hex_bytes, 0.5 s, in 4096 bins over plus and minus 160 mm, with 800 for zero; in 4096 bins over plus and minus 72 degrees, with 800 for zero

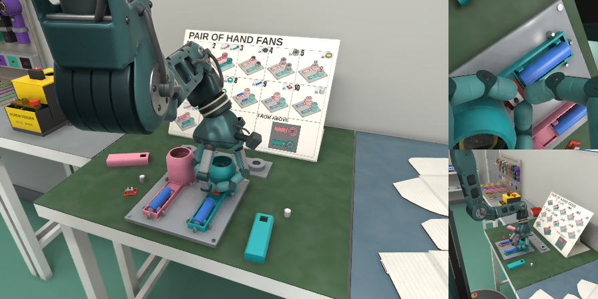R -26 380 474, -14 93 -35, -97 -19 -13, 11, tips 0 -15 136, 9 5 134, -13 8 136. Base. Camera 422, 0 51 86, 100 0 0

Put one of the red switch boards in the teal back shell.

7E07F88518077F9813FFF8008008008008008008067F07FD800800800
